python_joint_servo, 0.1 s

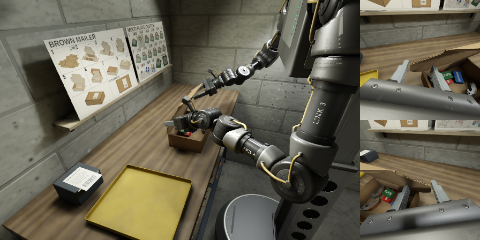R joints 11 45 -59 113 21 -33 28, 505 -212 174, 84 32 -44, 42 -89 15, 56. L joints -2 17 -33 110 4 -37 4, 514 105 174, 82 -36 -44, -47 -87 -15, 57. Torso joints 928. Base. Camera 245 743 604, 30 -80 -52, -94 -33 -3
right.servo_j([0.185, 0.790, -1.026, 1.977, 0.366, -0.568, 0.491])
right.gripper.move(0.056)
left.servo_j([-0.028, 0.301, -0.578, 1.924, 0.077, -0.643, 0.077])
left.gripper.move(0.057)
torso.move(0.928)
base.move(0.000, 0.000, 0.000)

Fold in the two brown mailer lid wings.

right.servo_j([0.164, 0.774, -1.043, 1.982, 0.418, -0.555, 0.447])
left.servo_j([-0.050, 0.291, -0.589, 1.927, 0.101, -0.620, 0.051])
